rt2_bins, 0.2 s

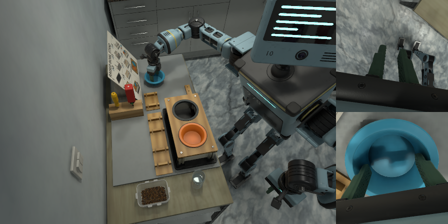R 403 -596 868, 0 0 -100, -77 -63 0, 76. L 411 335 1052, 0 0 -100, 0 -100 0, 22. Base. Camera 834 319 1858, -29 -51 -81, -86 52 -2

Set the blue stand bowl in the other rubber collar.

0 128 128 128 128 128 126 0 128 128 128 128 128 128 205 128 128 128
